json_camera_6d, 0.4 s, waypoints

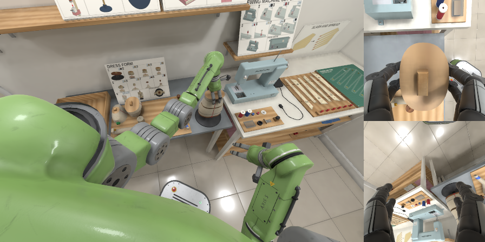R 301 149 569, 15 19 97, -92 -34 21, 126, tips 18 -74 147, 18 74 147, -18 74 147, -18 -74 147. L 201 -152 807, 22 49 84, 15 84 -53, 75, tips 19 45 147, 18 -47 147, -18 -47 146, -18 45 147. Base. Camera 1592, 0 -52 -85
{"right": {"position": [0.301, 0.149, 0.569], "rotation": [-0.369, 0.921, -0.123, -0.917, -0.340, 0.207], "gripper": 0.126, "thumb": [0.018, -0.074, 0.147], "index": [0.018, 0.074, 0.147], "middle": [-0.018, 0.074, 0.147], "ring": [-0.018, -0.074, 0.147]}, "left": {"position": [0.201, -0.152, 0.807], "rotation": [0.964, -0.243, -0.111, 0.150, 0.836, -0.527], "gripper": 0.075, "thumb": [0.019, 0.045, 0.147], "index": [0.018, -0.047, 0.147], "middle": [-0.018, -0.047, 0.146], "ring": [-0.018, 0.045, 0.147]}, "base": [0.000, 0.000, 0.000]}

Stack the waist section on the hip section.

{"right": {"position": [0.300, 0.149, 0.569], "rotation": [-0.369, 0.921, -0.122, -0.917, -0.340, 0.207], "gripper": 0.126, "thumb": [0.018, -0.074, 0.147], "index": [0.018, 0.074, 0.147], "middle": [-0.018, 0.074, 0.147], "ring": [-0.018, -0.074, 0.147]}, "left": {"position": [0.202, -0.145, 0.816], "rotation": [0.964, -0.243, -0.111, 0.150, 0.836, -0.527], "gripper": 0.060, "thumb": [0.019, 0.022, 0.143], "index": [0.018, -0.011, 0.140], "middle": [-0.018, -0.011, 0.140], "ring": [-0.018, 0.010, 0.139]}, "base": [0.000, 0.000, 0.000]}
